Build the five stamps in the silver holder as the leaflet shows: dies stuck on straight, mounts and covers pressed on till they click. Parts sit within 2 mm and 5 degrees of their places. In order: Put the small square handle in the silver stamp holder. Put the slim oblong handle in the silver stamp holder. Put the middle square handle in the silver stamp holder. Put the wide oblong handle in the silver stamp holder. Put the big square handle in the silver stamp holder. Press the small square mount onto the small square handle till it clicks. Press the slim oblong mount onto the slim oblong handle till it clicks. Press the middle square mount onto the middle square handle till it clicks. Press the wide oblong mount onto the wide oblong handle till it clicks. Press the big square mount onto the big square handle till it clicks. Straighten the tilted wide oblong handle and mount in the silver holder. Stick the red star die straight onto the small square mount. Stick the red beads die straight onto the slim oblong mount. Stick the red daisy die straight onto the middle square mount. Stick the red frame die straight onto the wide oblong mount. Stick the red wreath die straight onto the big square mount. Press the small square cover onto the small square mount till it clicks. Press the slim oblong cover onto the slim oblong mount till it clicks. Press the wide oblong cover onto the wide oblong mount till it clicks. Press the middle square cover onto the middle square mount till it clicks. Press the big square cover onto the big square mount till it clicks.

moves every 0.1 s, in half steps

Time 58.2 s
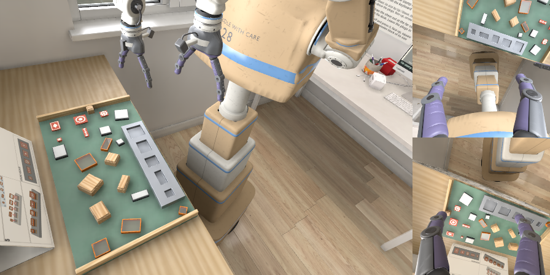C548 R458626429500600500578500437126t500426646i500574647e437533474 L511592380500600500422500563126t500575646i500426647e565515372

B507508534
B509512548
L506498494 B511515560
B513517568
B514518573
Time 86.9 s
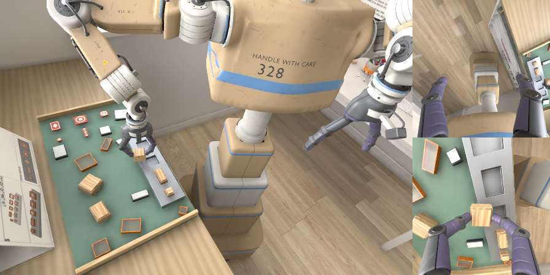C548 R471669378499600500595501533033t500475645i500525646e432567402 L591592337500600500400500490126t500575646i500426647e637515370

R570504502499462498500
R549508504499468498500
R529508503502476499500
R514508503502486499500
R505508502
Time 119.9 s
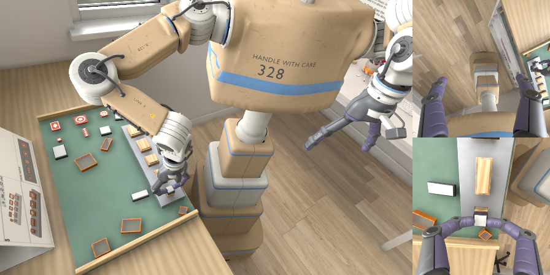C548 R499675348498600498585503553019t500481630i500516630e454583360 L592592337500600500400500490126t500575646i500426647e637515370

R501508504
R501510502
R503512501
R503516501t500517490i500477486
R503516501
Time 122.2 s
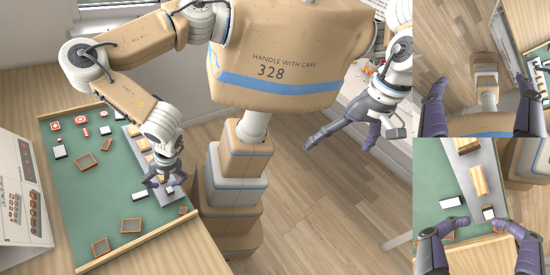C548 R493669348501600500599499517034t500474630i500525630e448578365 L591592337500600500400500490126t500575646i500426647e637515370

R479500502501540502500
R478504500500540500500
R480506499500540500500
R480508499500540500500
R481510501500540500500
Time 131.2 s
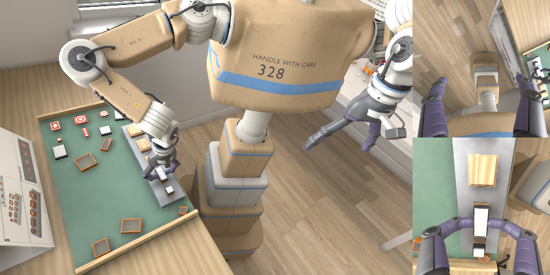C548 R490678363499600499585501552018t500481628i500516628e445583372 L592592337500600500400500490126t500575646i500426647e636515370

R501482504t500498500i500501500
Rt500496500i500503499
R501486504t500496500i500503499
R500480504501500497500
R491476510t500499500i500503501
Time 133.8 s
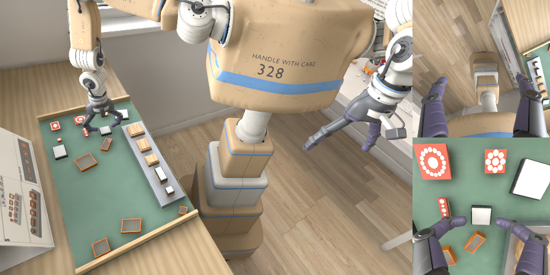C548 R430681412500600500588500547048t500467630i500532631e433556424 L592592337500600500400500490126t500575646i500426647e637515370

R503506501
R503512501e494516474
R503516501500502500500e493518466
R503516501
R501512502
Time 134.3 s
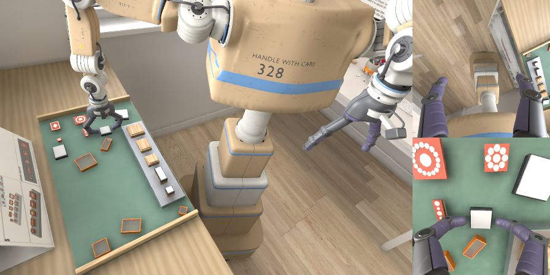C548 R430685412500600500588500547048t500467630i500532631e432558419 L591592337500600500400500490126t500575646i500426647e637515370

R501504504
Re499504486
hold
hold
Rt500499501i500499500
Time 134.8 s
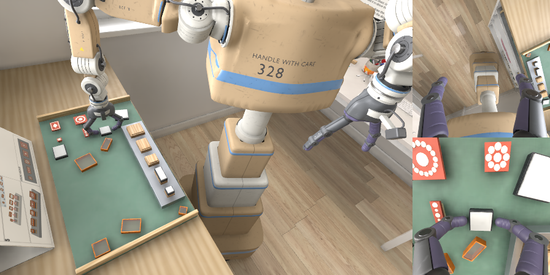C548 R430686412500600500588501547047t500468630i500532631e432559417 L591592337500600500400500490126t500575646i500426647e637515370

R503498501t500503500i500493498
Rt500508498i500486495
Rt500514495i500479491
Rt500518492i500476488
Ri500478490
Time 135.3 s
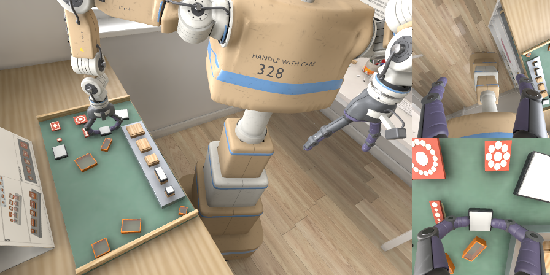C548 R430686412500600500588500547034t500473629i500524628e432559417 L591592337500600500400500490126t500575646i500426647e637515370

Rt500517493i500477490
R501490502e500494496
R503484501i500477489e501486497
R512474493500498500500i500476487e502480499
R528464484
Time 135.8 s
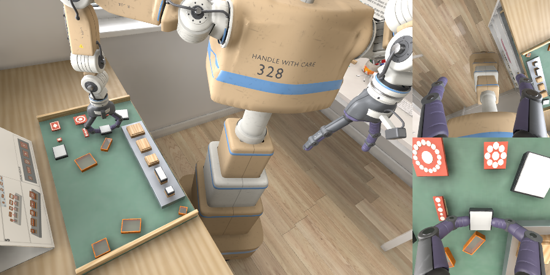C548 R431682411500600500588500547034t500474630i500524630e432556417 L591591337500600500400500490126t500575646i500426647e637515370

R556460467
R578460452500498500500
R589466443
R594472439499496498500
R595478436
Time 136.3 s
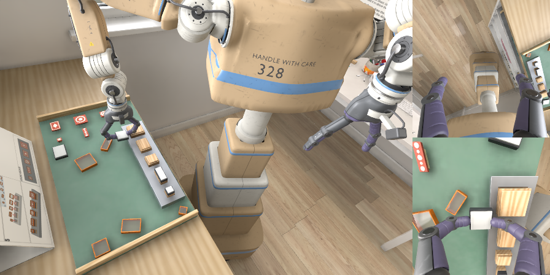C548 R452674397500600500587500549033t500474630i500523630e433553417 L592592337500600500400500490126t500575646i500426647e637515370

R597482435500498500500t500518491i500475486
R598490437500498500500
R595494441
R584498447500498500500
R567502458500496500500
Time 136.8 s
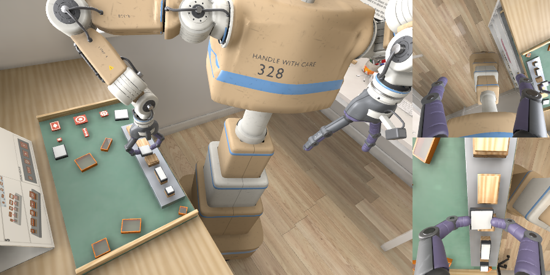C548 R475672381500600499586500551032t500475630i500524630e432568399 L591592337500600500400500490126t500575646i500426647e637515370

R545504471
R525506488
R510504498
R503504503
hold
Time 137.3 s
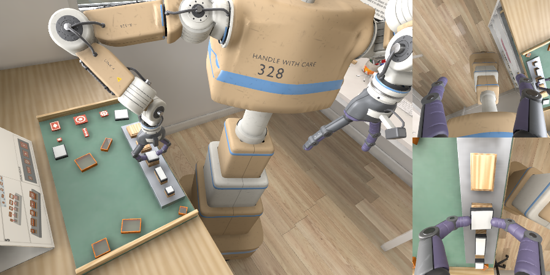C548 R479674378500600499586500552032t500475630i500524630e435575391 L591592337500600500400500490126t500575646i500426647e637515370

hold
hold
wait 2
Rt500517492i500474484
hold
hold
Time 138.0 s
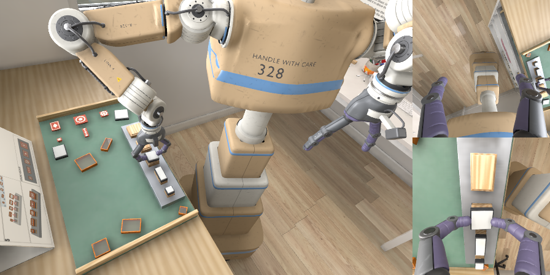C548 R479674378500600499586500552032t500475630i500524630e435575392 L591592337500600500400500490126t500575646i500426647e637515370

R501498502506500493500
R501498502512500487500
R500498500510500487500
R502500499505500491500
R503504501
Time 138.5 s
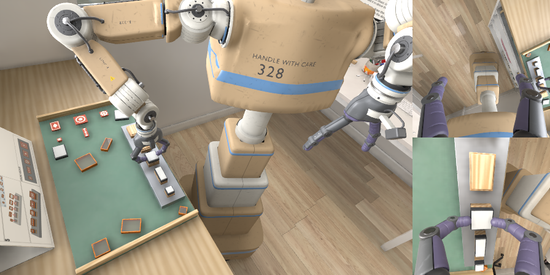C548 R480675378508599506585490551032t500475630i500524630e434573393 L591592337500600500400500490126t500575646i500426647e637515370

R501508504
R501510502
R501510502
R503512501
R501516502
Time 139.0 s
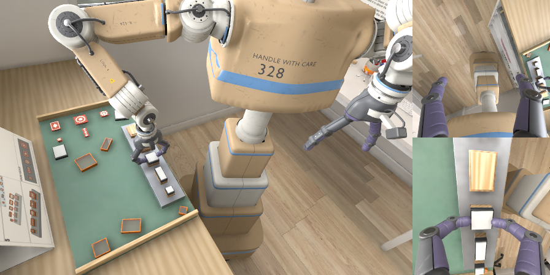C548 R480677378509599506585490551033t500475630i500524629e434574393 L592592337500600500400500490126t500575646i500426647e637515370

R501518502t500517491i500474486
R501518502
hold
hold
hold
R501502504t500508497i500485496
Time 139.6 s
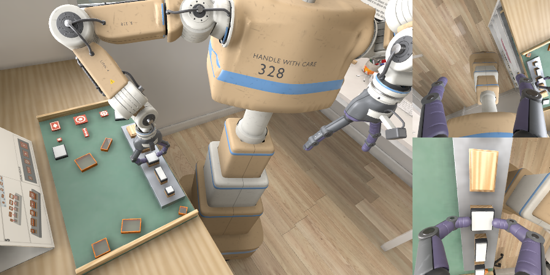C548 R480677378509599506585489551034t500475628i500526628e434574393 L592592337500600500400500490126t500575646i500426647e636515370

R501492504t500500501i500499501
R501492504t500498500i500502500
R503492503499500503500t500495500i500504499
R506484504494500511500t500493501i500506502
R504476505488500518500i500505502
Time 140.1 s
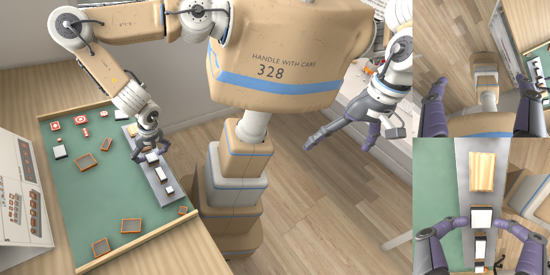C548 R480675379504600503586495552043t500470630i500529629e434574392 L591592337500600500400500490126t500575646i500426647e637515370

R490474502490500513500
R468476502
R438482506
R410490508
R393496508e490442571
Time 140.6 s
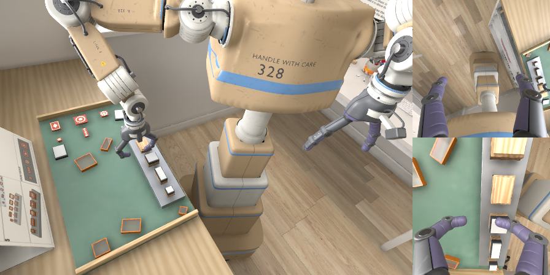C548 R464671379500600500586500552047t500468630i500531630e432565402 L591592337500600500400500490126t500575646i500426647e637515370

R389502508e497460557
R388508506
R386510507
R386512507
R384516507
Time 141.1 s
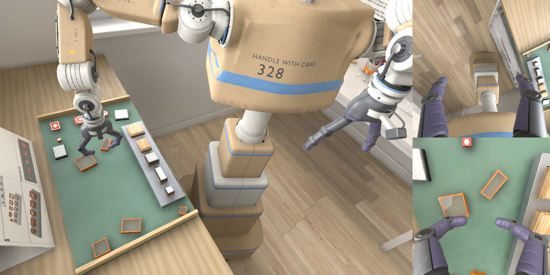C548 R434674380501600500586499552047t500468630i500531630e432558411 L591592337500600500400500490126t500575646i500426647e637515370

R387518508
R387518508
R389516508
R396514505499500503500
R416512506
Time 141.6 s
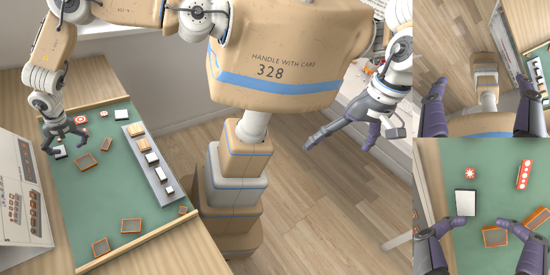C548 R406680382501600500585499552047t500468630i500531630e432563406 L591592337500600500400500490126t500575646i500426647e637515370

R436508506
R465504503
R486500503
R499498503
hold
hold
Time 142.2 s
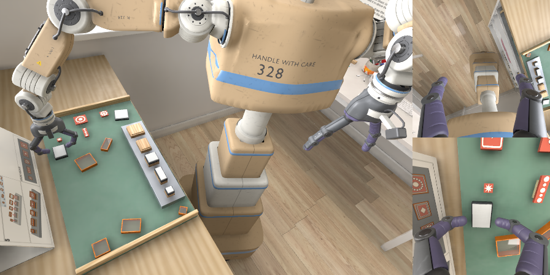C548 R399681382500600500586500552047t500468630i500531630e432567402 L592592337500600500400500490126t500575646i500426647e637515370

R503504501
R503514503
R503518503
R503516503
R503510501
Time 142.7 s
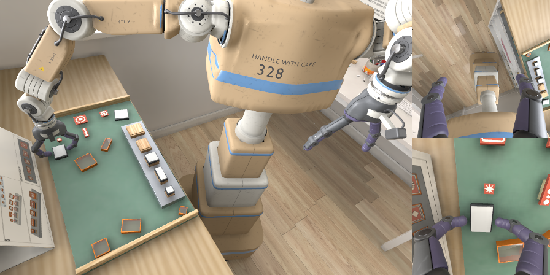C548 R399685382500600500586500552047t500468630i500531630e432570400 L591592337500600500400500490126t500575646i500426647e637515370

R503504501
hold
hold
Rt500500501
Rt500504500i500494498
Ri500496500
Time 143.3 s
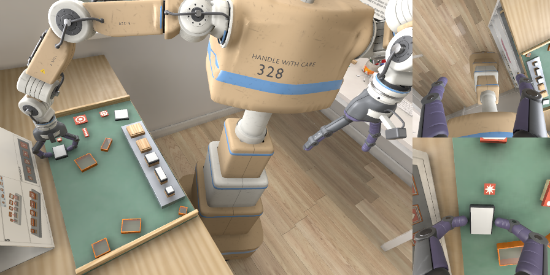C548 R399686382500600500586500552043t500469630i500529630e433571400 L591592337500600500400500490126t500575646i500426647e637515370

Ri500495500
Rt500506500i500496501
Ri500496501
Rt500500499i500499500
Rt500505497i500489496
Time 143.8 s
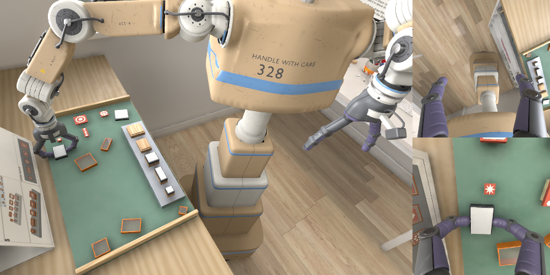C548 R399686382500600500586500552037t500473630i500527631e433571400 L591592337500600500400500490126t500575646i500426647e637515370

Rt500512494i500480490
Rt500517492i500475486
hold
R501490504t500517492i500475487
R505482502
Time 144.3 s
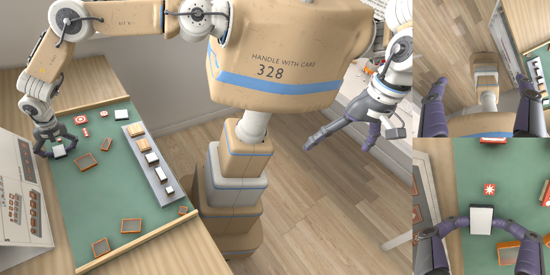C548 R399685382500600500586500552034t500474630i500524629e432571400 L591592337500600500400500490126t500575646i500426647e637515370

R517470504t500517492
R535464507
R564462513
R591466518e498458548
R608470522
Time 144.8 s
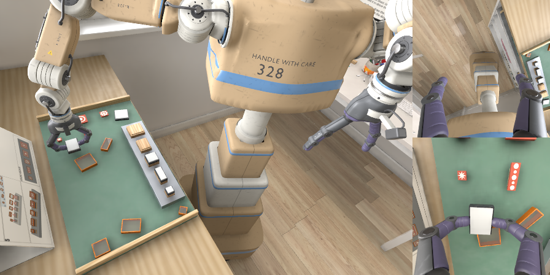C548 R414677385499600500586501552034t500474630i500524629e432560409 L592592337500600500400500490126t500575646i500426647e637515370

R612476522
R614480521
R613482519
R614486521
R614490521
